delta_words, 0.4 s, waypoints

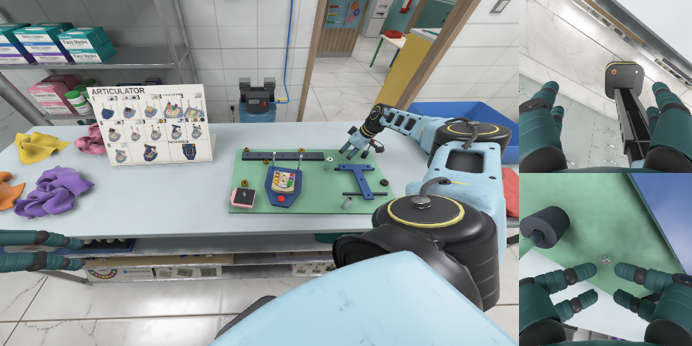R 373 555 580, -19 97 18, -68 0 -74, 17, tips 19 -17 109, 19 17 109, -19 17 109, -19 -17 109. L -345 299 52, 0 100 0, 84 0 55, 112, tips 19 66 131, 19 -66 131, -19 -66 131, -19 66 131. Base. Head -33 50. Camera 574, 0 76 65, 100 0 0

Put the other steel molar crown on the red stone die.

R down 8 tipaway 0t500500500i500500500m500500500r500500500 L right 0 tipaway 0 B500500500
